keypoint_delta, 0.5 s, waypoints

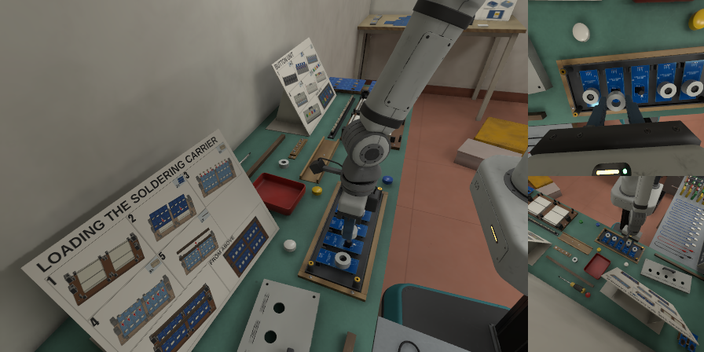R 162 498 439, 0 100 0, 44 0 90, 33. Base. Camera 1370, -4 61 79, 100 6 0

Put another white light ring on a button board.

R504519498502499506496499495 B500500500
